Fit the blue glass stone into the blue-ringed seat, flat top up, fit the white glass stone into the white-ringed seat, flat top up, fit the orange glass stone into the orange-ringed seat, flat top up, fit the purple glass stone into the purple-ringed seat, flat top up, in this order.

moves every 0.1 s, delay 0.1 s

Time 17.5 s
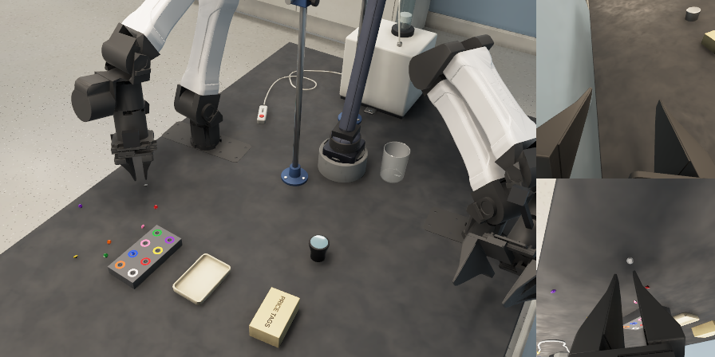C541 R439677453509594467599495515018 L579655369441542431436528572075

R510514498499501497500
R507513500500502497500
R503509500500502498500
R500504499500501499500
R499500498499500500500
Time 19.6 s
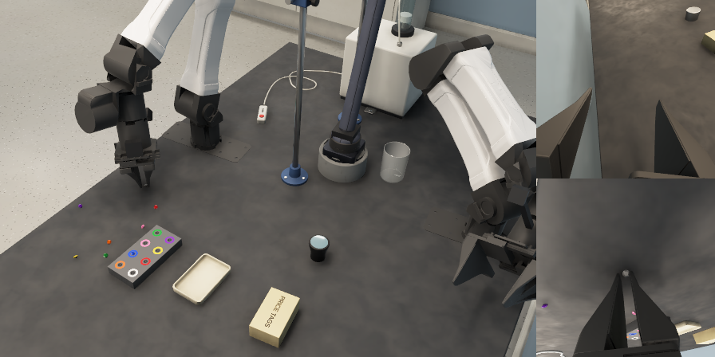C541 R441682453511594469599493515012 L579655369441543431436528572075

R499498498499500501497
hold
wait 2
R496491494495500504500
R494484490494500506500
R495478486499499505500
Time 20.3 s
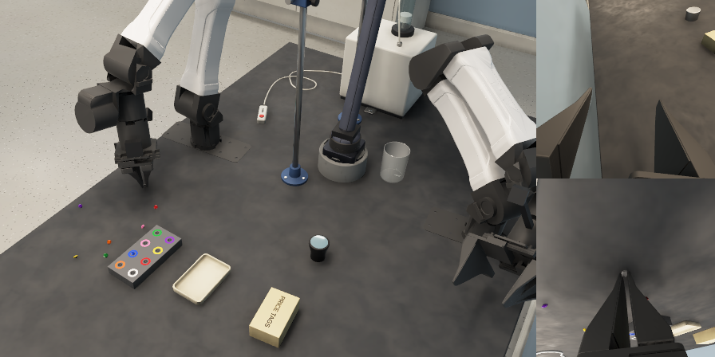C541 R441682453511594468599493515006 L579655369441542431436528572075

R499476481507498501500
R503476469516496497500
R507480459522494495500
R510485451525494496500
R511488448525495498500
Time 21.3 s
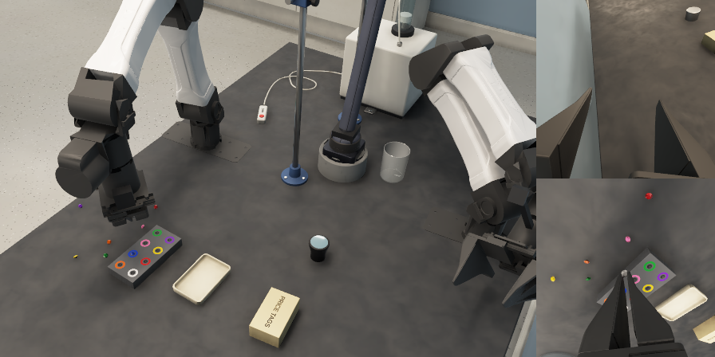C541 R444670418514599496595488528006 L579655369441543431436528572075

R507504453512503508500
R506506460510504508500
R504507469508504506500
R502507482507504505500
R500507492506503503500
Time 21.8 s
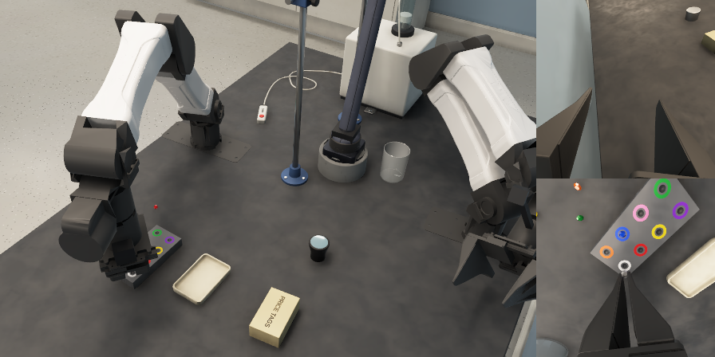C541 R446671395505600503596494526006 L579655369441543431436528572075

R499503498504502502500
R498500500501501501500
R498499501500500500500
hold
R499499500
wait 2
R500510507506500500500
R500520513511500501500
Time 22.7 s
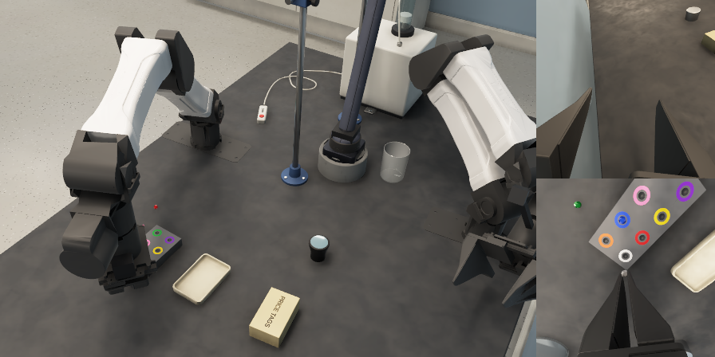C541 R446672393504600505597495525006 L579655369441542431436528572075

R500524514513500500500
R499524513
R499514506507500500500
R499501499500500500500
R499494496
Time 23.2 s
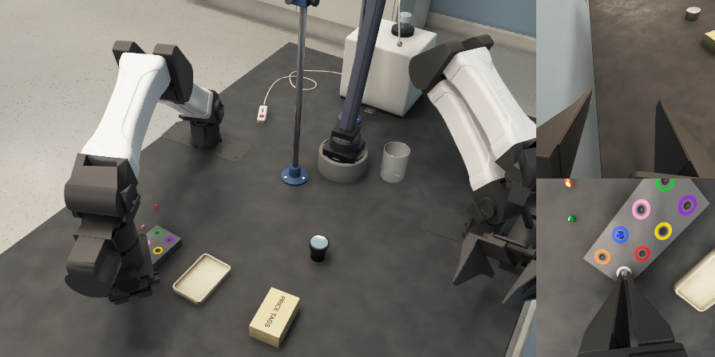C541 R446677396505599514597492524006 L579655369441542431436528572075

hold
hold
R499494496498500501508
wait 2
R499495497
hold
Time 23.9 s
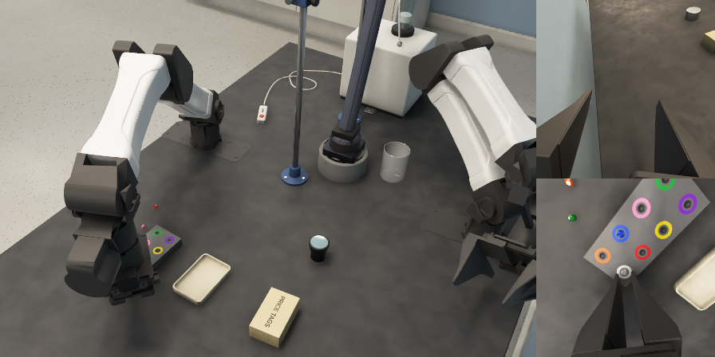C541 R446677396505599513597492524014 L579655369441543431436528572075

hold
hold
hold
hold
hold
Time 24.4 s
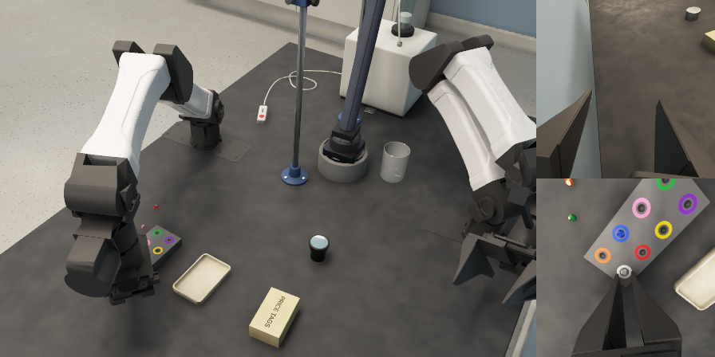C541 R446677396505599513597492524014 L579655369441543431436528572075

hold
hold
hold
hold
R500484494495500501504
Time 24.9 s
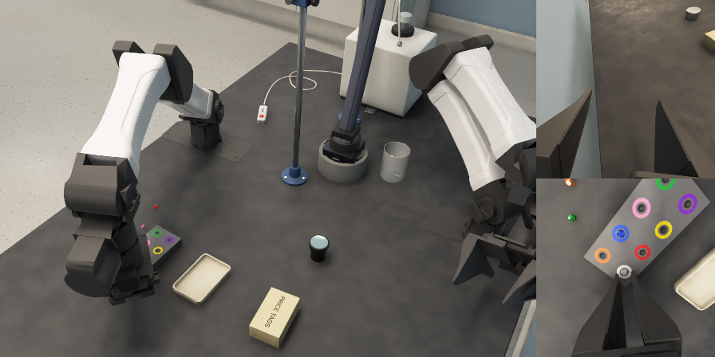C541 R446677396505599513597492524014 L579655369441543431436528572075

R499475492491501502500
R492474493487506503500
R484475497483512504500
R477481507481518503500
R470490517481523500500
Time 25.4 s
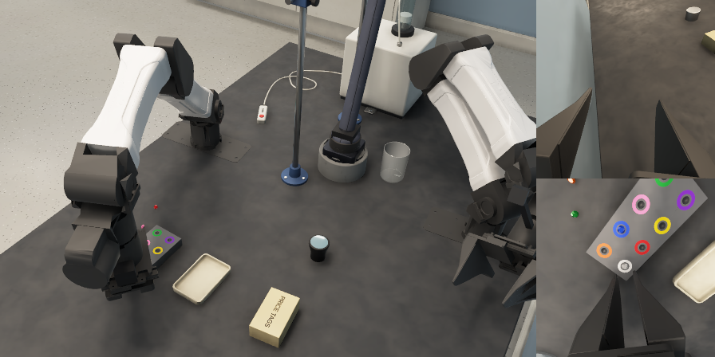C541 R445673396504600505598495521018 L579655369441543431436528572075

R468498522482525499500
R469503523483525499500
R473506521483523500500
R477507519485521501500
R482508515487517501500
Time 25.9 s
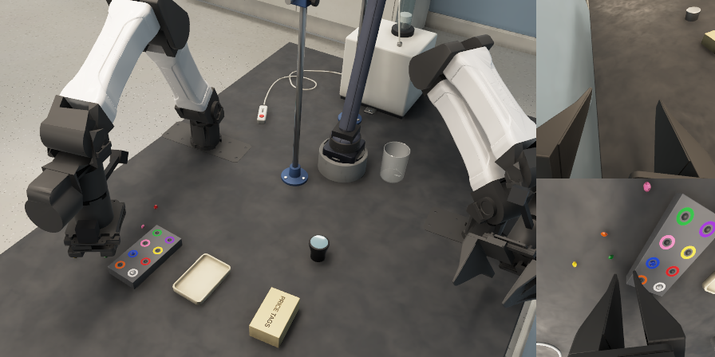C541 R435674408504600493600496496018 L579655369441542431436528572075

R487510510491514500500
R493515507495509499500
R498518505499506498500
R501510502499502499500
R501501498499500500500
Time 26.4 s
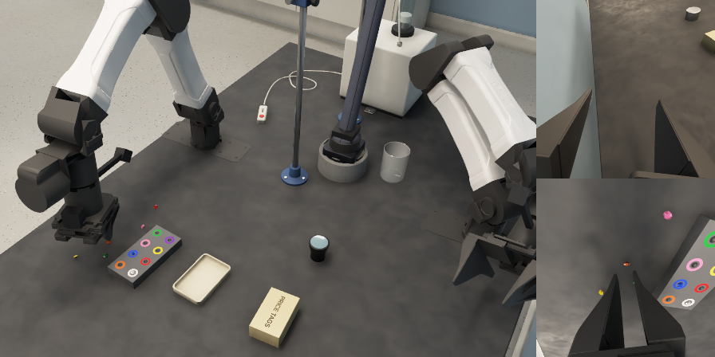C541 R430679415502599487598495480018 L579655369441542431436528572075

R500497497
R500497497
R500497497
hold
R500498496498500500497
R502504493498500498500
R503509491498500497500
R503513494500500497500
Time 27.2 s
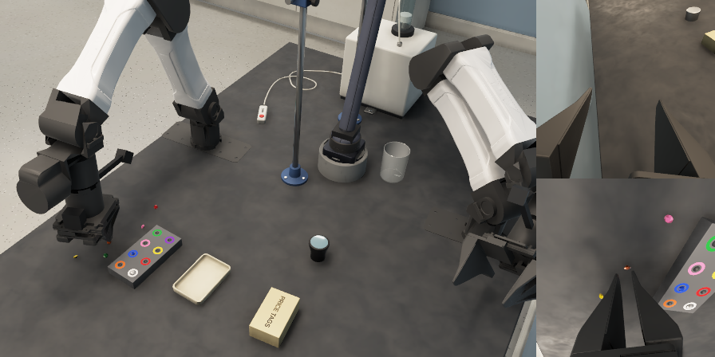C541 R430679415502599487598495480015 L579655369441543431436528572075

R502515499503500497500
R502516502504500497500
R502512502504500498500
R501502499500500499500
R500495496498500500500
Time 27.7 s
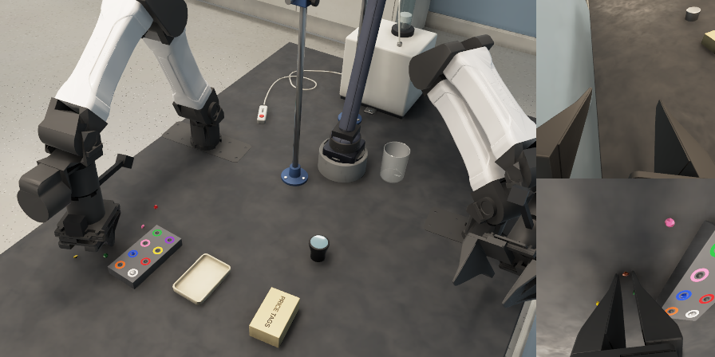C541 R431682415504599489598494480015 L579655369441543431436528572075

R499494496
R499494495498500501500
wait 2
R499494496498500501497
hold
R499494496498500501497
hold
R499494496498500501497
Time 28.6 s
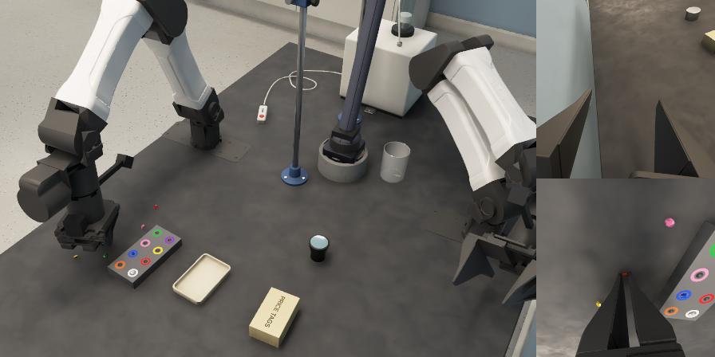C541 R431682415504599489598494480008 L579655369441543431436528572075

hold
R499494496498500501503
hold
hold
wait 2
R499494496498500501513
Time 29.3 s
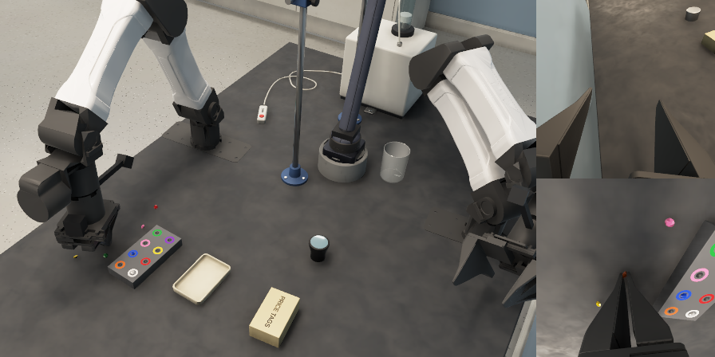C541 R431682415504599489598494480005 L579655369441543431436528572075

hold
hold
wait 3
R499485496
R499476496
R498471495
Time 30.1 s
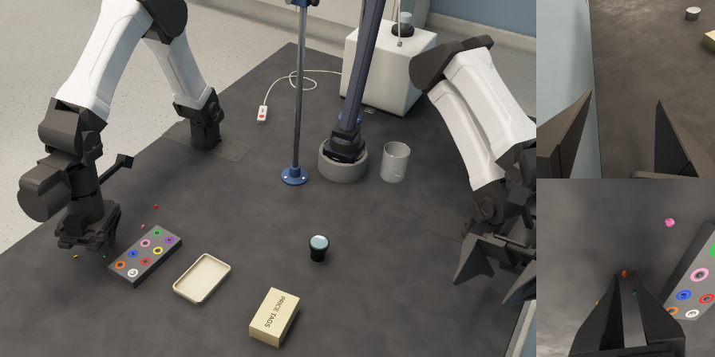C541 R431682415504599489598494480018 L579655369441543431436528572075

R498471495
R499481497
R501492500499500500500
R501498501500500500500
hold
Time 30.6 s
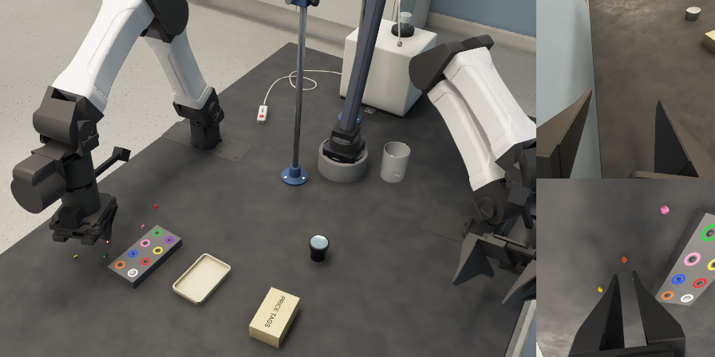C541 R430677414504599488598494480018 L579655369441543431436528572075

hold
R498491498498506502500
R496485497497513505500
R497483499498520506500
R497483501498526506500
R497485500498530506500
R497489498497532506500
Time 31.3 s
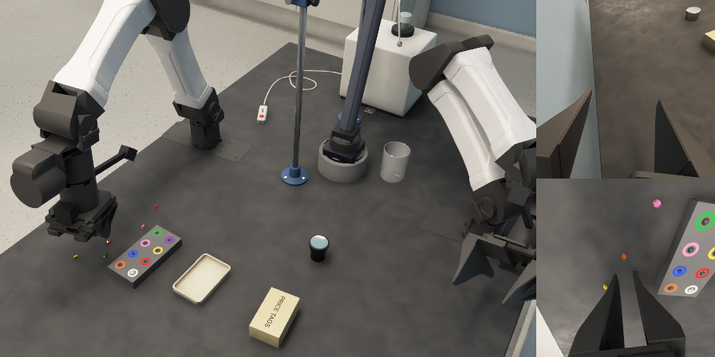C541 R430674414498599487593497463018 L579655369441543431436528572075

R496492499497533506500
R493494500497534506500
R493493501497534506500
R493493500497535506500
R494494500496535506500
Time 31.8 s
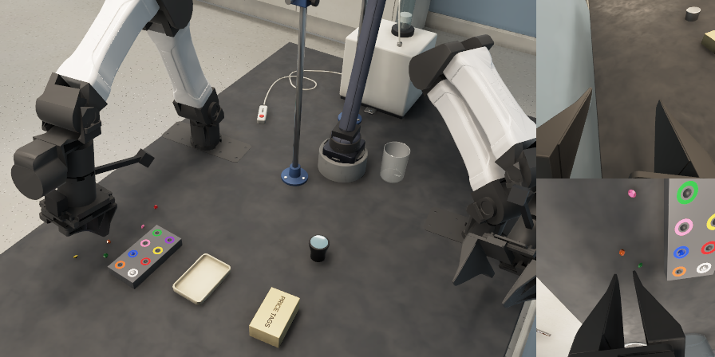C541 R429673414489599488575500433018 L579655369441543431436528572075

R494495501496534506500
R494496502496534506500
R494496501496534506500
R493497501496534506500
R492498502495534506500
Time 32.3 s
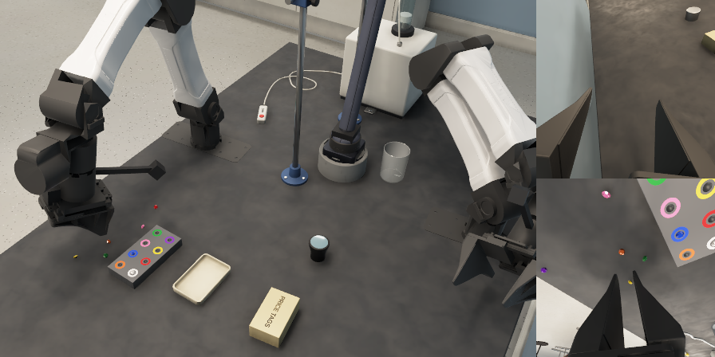C541 R428673414482598491550501413018 L579655369441543431436528572075

R492498502495534506500
R492498503495534507500
R495498500495533507500
R500500497494531508500
R501502497495529508500
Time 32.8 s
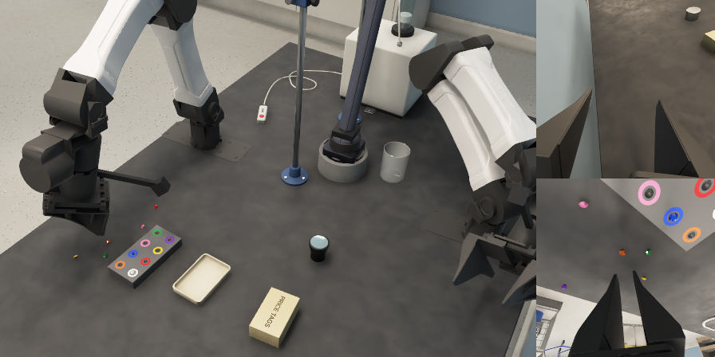C541 R428674415476597496517501402018 L579655369441543431436528572075

R501505498496527507500
R501511500498523506500
R499516502501518504500
R499517503
R500515502503507501500
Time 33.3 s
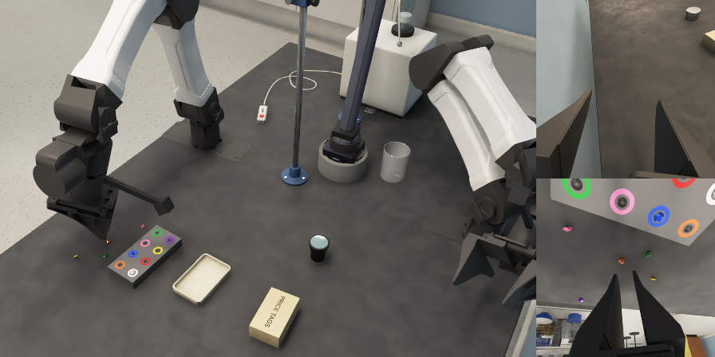C541 R429677415471596502491499400018 L579655369441543431436528572075

R500509501502503500500
R500501500500501500500
R499497500
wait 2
R497503497500500501497
R496509496501500501496
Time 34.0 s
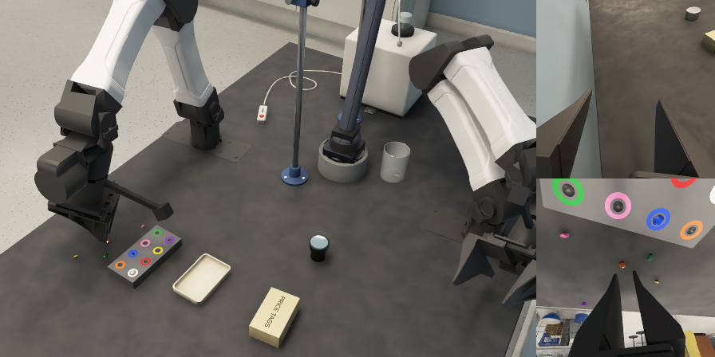C541 R429679416471596504488500401018 L579655369441543431436528572075

R498513498503500500500
R500517501504500498500
R501518502505500498500
R501514502504500498500
R500504499500500500500
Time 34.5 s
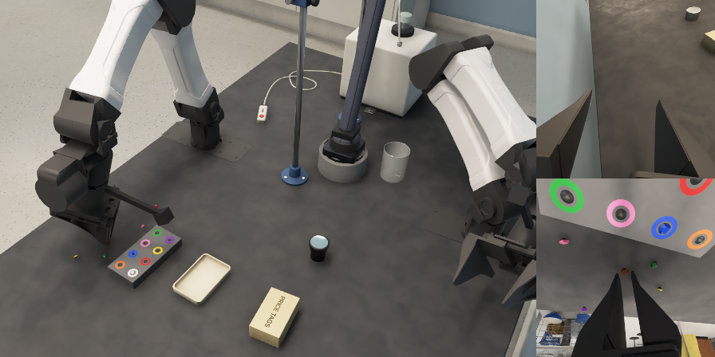C541 R429682416472596507488504401014 L579655369441543431436528572075

R499496496498500501500
R498495496
R498494496
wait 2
R498495496497500501497
hold
R499495496498500501497
R499495496
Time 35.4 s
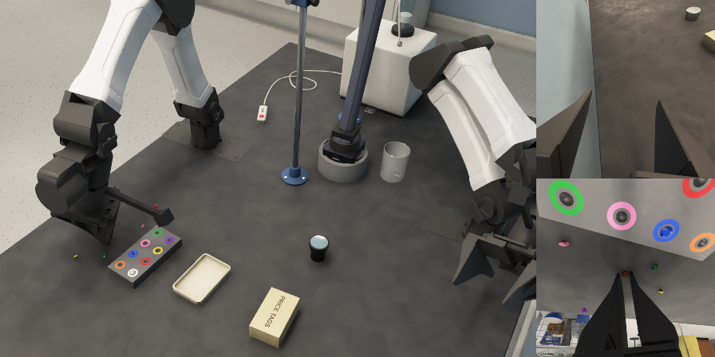C541 R429682416472596507488504401007 L579655369441543431436528572075

hold
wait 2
R498495497498500501496
hold
hold
R497485494495500503509
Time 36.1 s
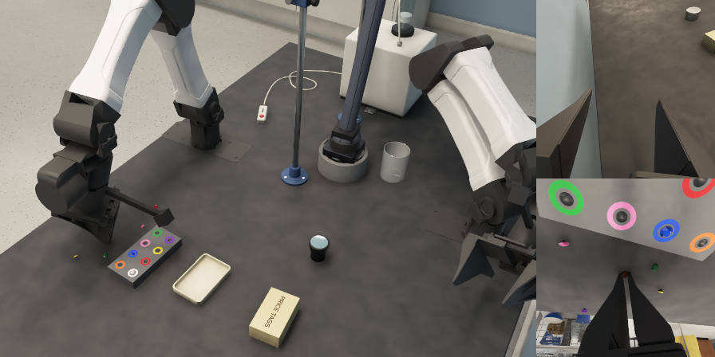C541 R429682416472596507488504401007 L579655369441543431436528572075

R497475491492501503500
R502467488489503498500
R508463485487507492509
R517469480490509483500
R523480476493511477500
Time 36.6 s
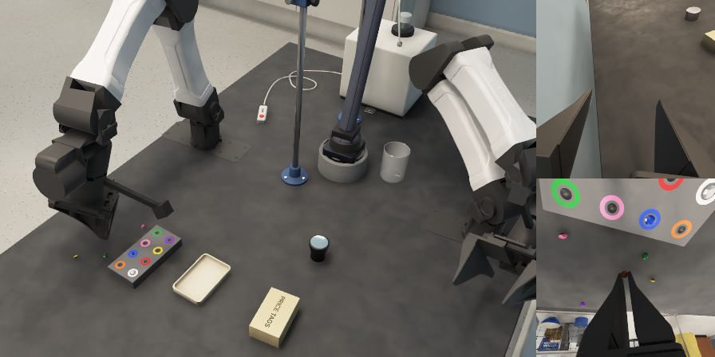C541 R429676414474597501486497401008 L579655369441543431436528572075

R526488474496511474500
R527498474499510473500
R525506477502509473500
R521507479503509476500
R514506483503508481500
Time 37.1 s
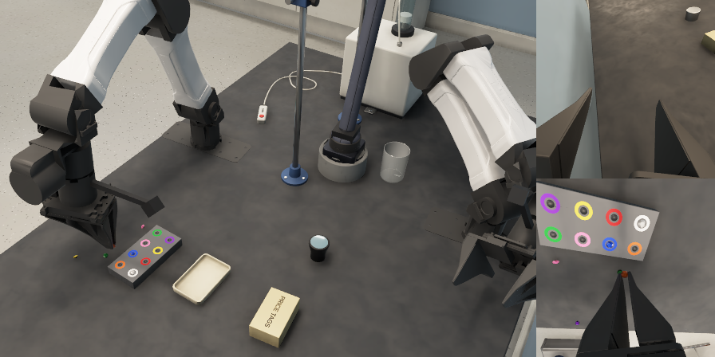C541 R436672404498600496475496403008 L579655369441543431436528572075

R508506487502506486500
R504505492502505490500
R501505496
R500502498501502497500
R500499499500500500500
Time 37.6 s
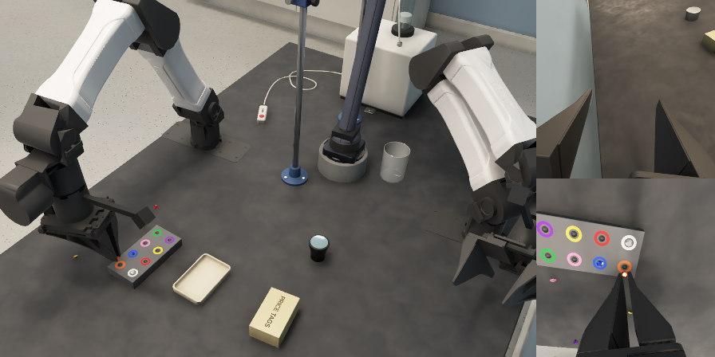C541 R438674400511599498470501404008 L579655369441543431436528572075

R500498499
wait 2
R501504495499500499500
R502509492499500497500
R501513495501500497500
R501517498503500497500
R501519501504500497500
R501515501503500498500
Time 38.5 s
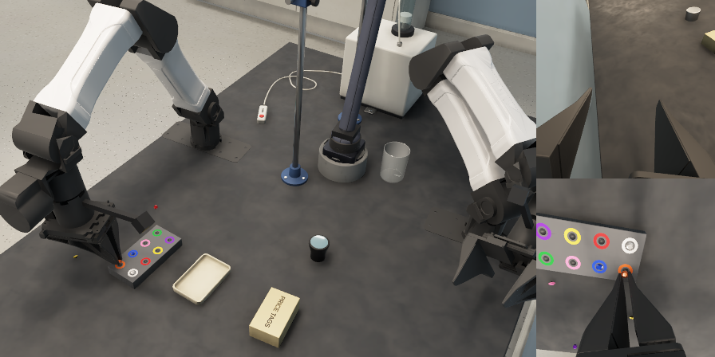C541 R438677400512599500471504404008 L579655369441543431436528572075

R499503498500500500500
R497493496497500501500
R497491496496500502500
hold
hold
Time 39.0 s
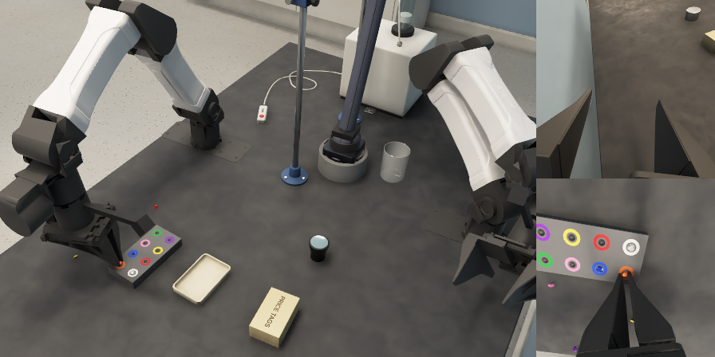C541 R438677400513599501471504404008 L579655369441543431436528572075

hold
hold
hold
hold
hold
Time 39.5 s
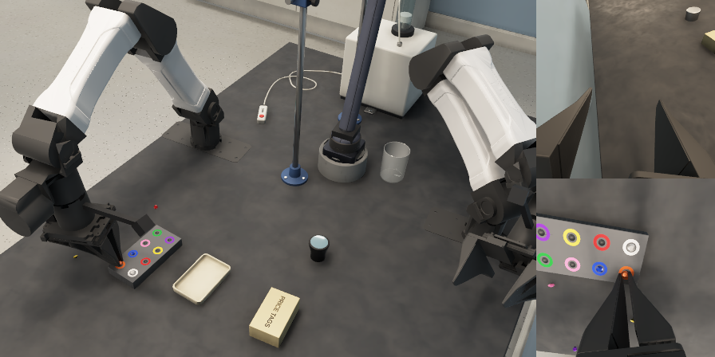C541 R438677400513599501471504404008 L579655369441543431436528572075

R498491496497500501510
R498491496497500501506
hold
hold
hold
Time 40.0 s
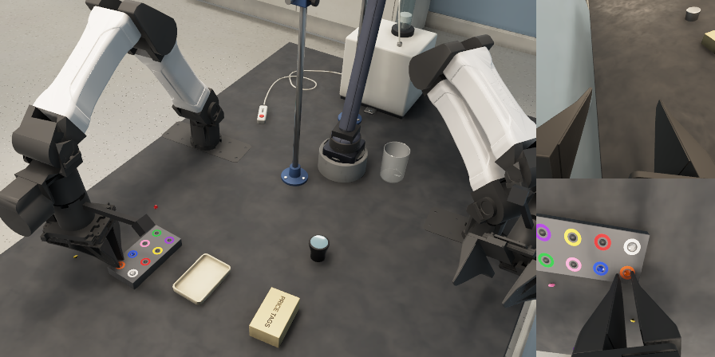C541 R438677400513599501471504404014 L579655369441543431436528572075

hold
hold
hold
hold
hold
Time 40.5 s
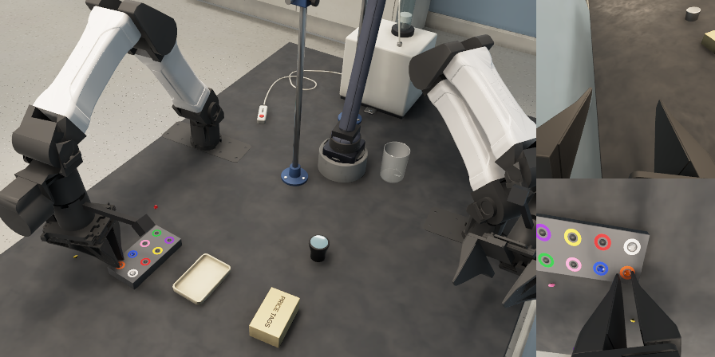C541 R438677400513599501471504404014 L579655369441543431436528572075

R497481494494500503504
R495472494492499505500
R486472503491498511500
R474476515492496517500
R463484533495497521500
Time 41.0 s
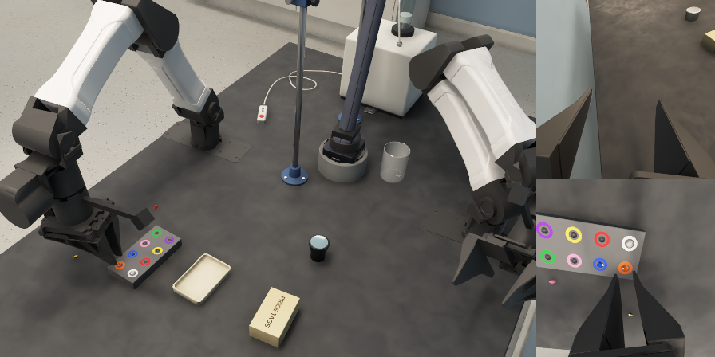C541 R437673399509599496471499404018 L579655369441543431436528572075

R454495549499499523500
R450500555502502522500
R451501556503503522500
R452501553504503521500
R453502552505504520500
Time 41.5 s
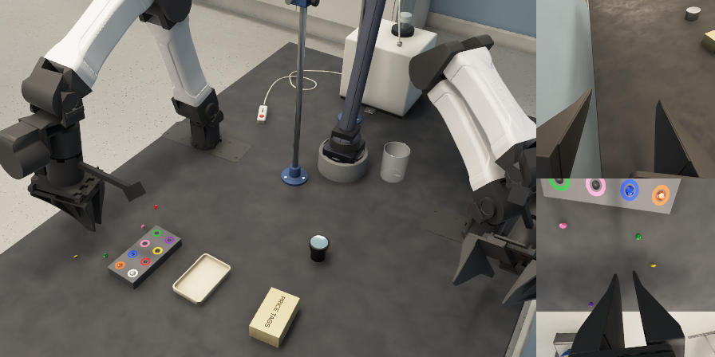C541 R423672419486599498469493405018 L579655369441543431436528572075

R454505551506504518500
R457508550508505516500
R466510542508503513500
R476511532507502510500
R487515521507499505500
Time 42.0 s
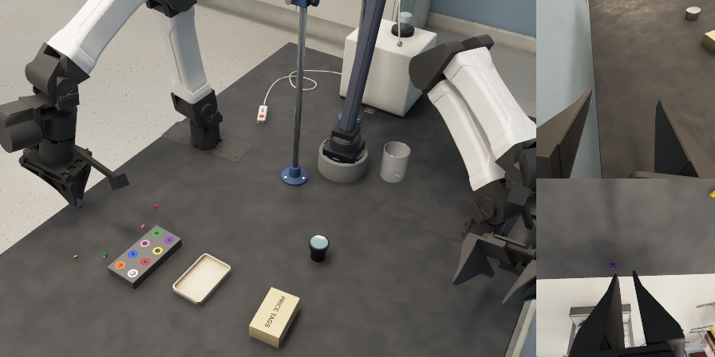C541 R410676436473596508463497407018 L579655369441543431436528572075

R494518512506498501500
R497512503503498500500
R498506498501499499500
R499503498500500500500
hold
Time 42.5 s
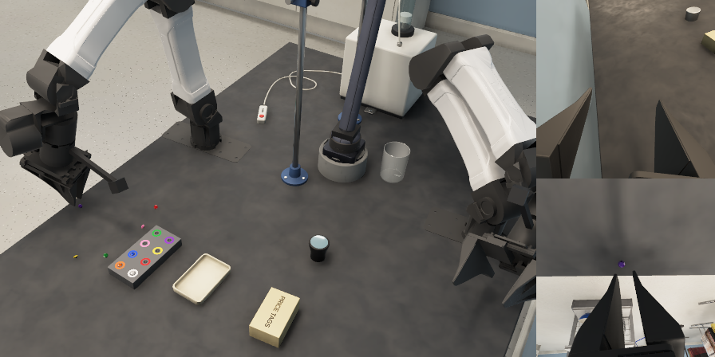C541 R409679438472595511464500407018 L579655369441543431436528572075

hold
R499504502501508500497
R500509504502515500496
R501513503503514498500
R502517503504510497500
R503517504504505496500
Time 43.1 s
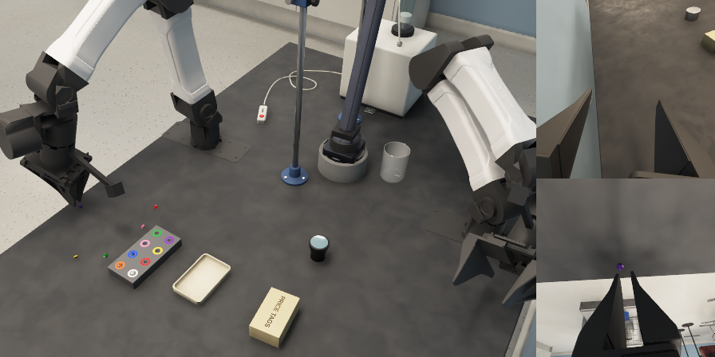C541 R409681438474596514455501411014 L579655369441543431436528572075

R503512503
R500502501501501499500
R499496500499501501500
R499495500
hold
R499495499
hold
R498494499499501501504
R497491497498501502500
R495488495496500504500
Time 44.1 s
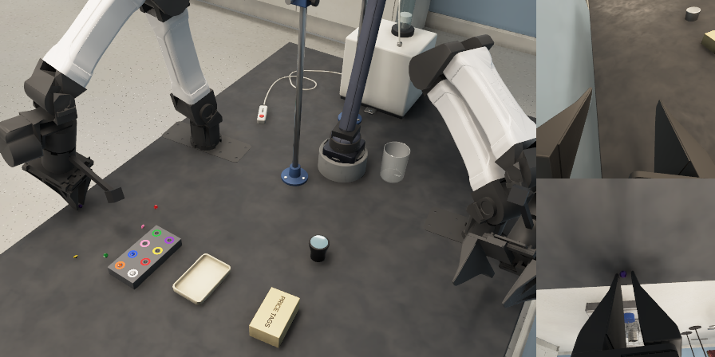C541 R410682439476596515454503411018 L579655369441543431436528572075

R496488498498500503500
R498491502500500502500
R501502503502500499500
R503510502503500497500
R501506499502500498500
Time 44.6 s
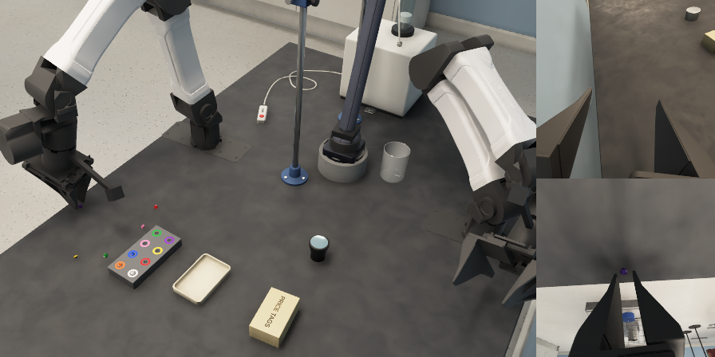C541 R410681439475596515454502411018 L579655369441543431436528572075

R499499497500500500500
R497495496498500502500
hold
hold
R497494496498501502497
hold
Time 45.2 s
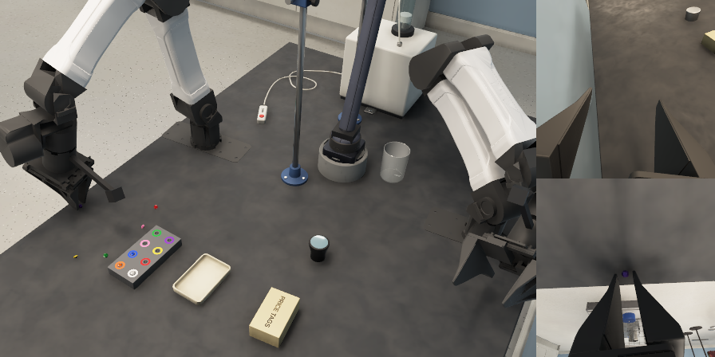C541 R410682439476596515455503411014 L579655369441543431436528572075

R497494497499500502497
hold
R497495497499500502497
hold
hold
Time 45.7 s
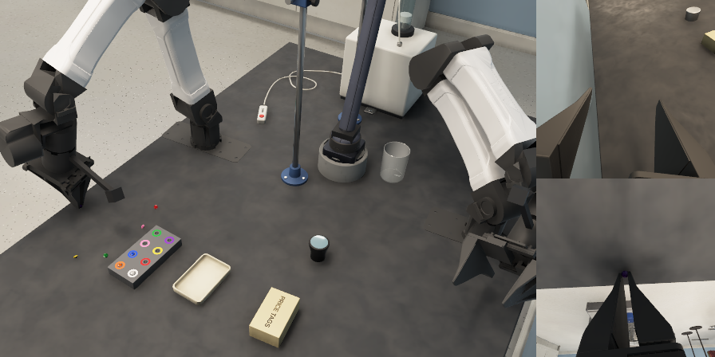C541 R410682438476596515455503411008 L579655369441543431436528572075

hold
R496485495496500504500
R497477492493501506500
R511473487489504502500
R529473482485506497500
R551478476482507490500
R569484473482507483500
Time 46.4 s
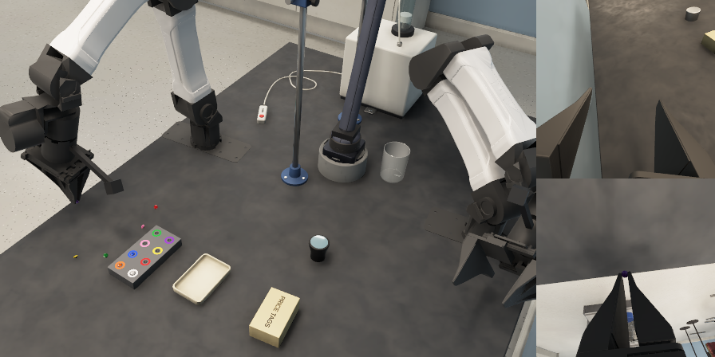C541 R411675435472596507453492412008 L579655369441543431436528572075

R578490471485505479500
R579492467488504478500
R576495463491503477500
R574499462495503476500
R571501466499504475500
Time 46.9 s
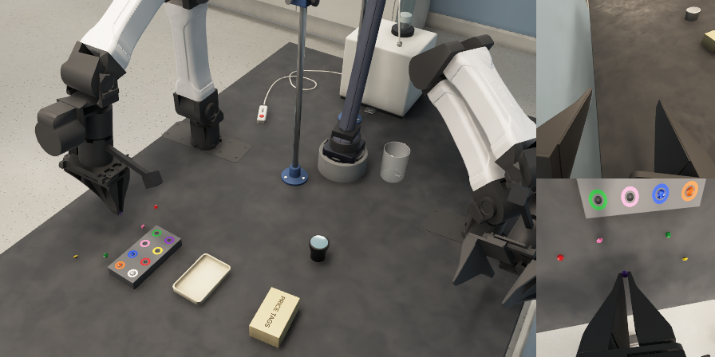C541 R437672423492599491451488414008 L579655369441543431436528572075

R564504470502504476500
R550504475503505480500
R535503481503505485500
R520502488503505490500
R508502493
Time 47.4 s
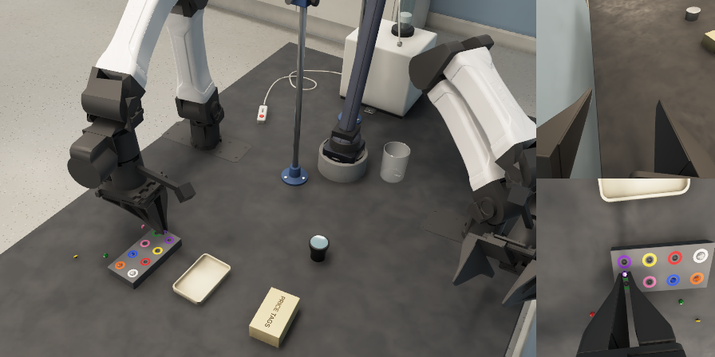C541 R457674414515599494449502414008 L579655369441543431436528572075

R502500497501503497500
R500498499500501500500
R500498499
hold
R499498499
hold
R499499498
R500503495499500499500
R501507492498500498500
R500510494500500498500
R501513499503500498500
R501513502505500498500
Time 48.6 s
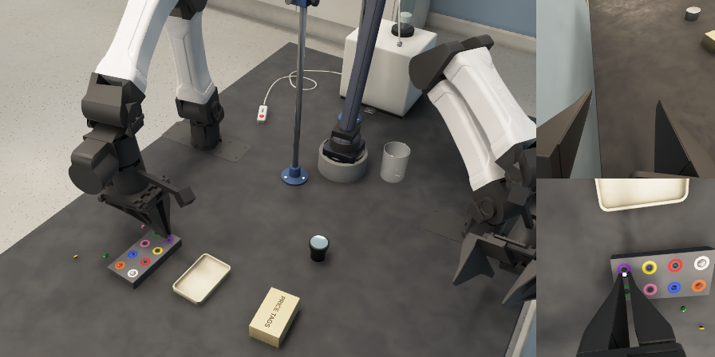C541 R457675414516598494448503415008 L579655369441543431436528572075

R501510502
R500501500501500500500
R500494498498500501500
R499493498
R499493498
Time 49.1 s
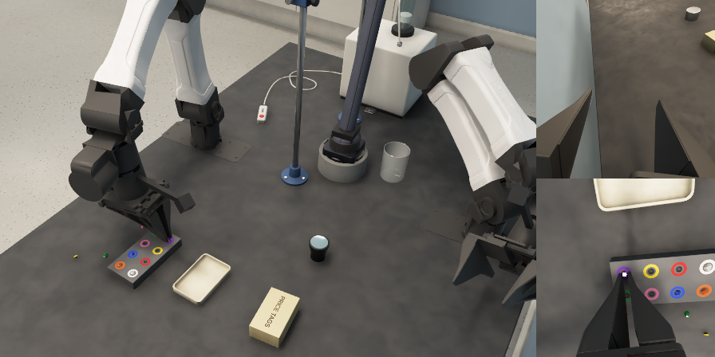C541 R457677414517598496448506415008 L579655369441543431436528572075

R499493498
hold
hold
hold
hold
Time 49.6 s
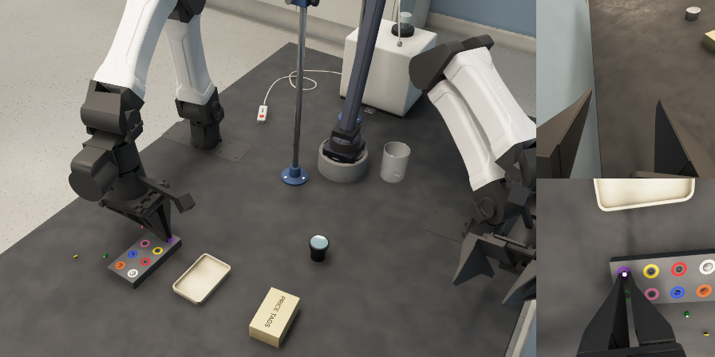C541 R457677414517598496448505415008 L579655369441543431436528572075

hold
R499493498498500501507
hold
hold
hold
